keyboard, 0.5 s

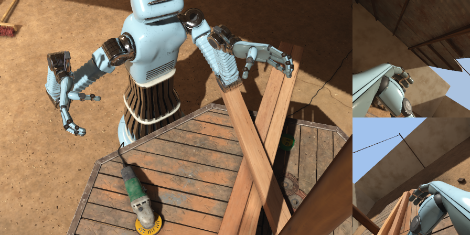R -287 1039 696, 94 24 -25, -29 12 -95, 108, tips 16 23 126, 25 155 127, 7 155 127, -11 156 122, -28 156 103. L 298 865 744, -9 10 -99, -94 31 12, 108, tips 16 -23 126, 25 -155 127, 7 -155 127, -11 -156 122, -28 -156 103. Camera 2201, 1 83 55, 100 -1 0

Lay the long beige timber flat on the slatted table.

R> d19 r4 s5 i4 q4 l4 x3 thumb 0 5 0 index 0 -6 0 middle 0 -5 0 ring 0 -6 0 little 0 -4 3 L> d4 r4 s2 e1 l4 x3 thumb 0 -5 0 index 0 6 0 middle 0 5 0 ring 0 6 0 little 0 4 3
